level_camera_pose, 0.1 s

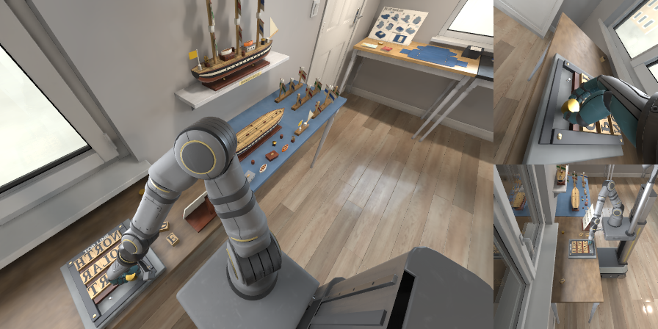R -350 647 110, 1 100 0, -92 1 -38, 21, tips 12 23 104, 20 56 105, 5 56 105. Base. Head -48 50. Camera 696, 0 76 65, 100 0 0
R413662277501600500408501462021t500500500i500500500m500500500 B500500500 E500500

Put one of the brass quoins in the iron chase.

R413662278500600500400500498006t503518495i499489497m500493498
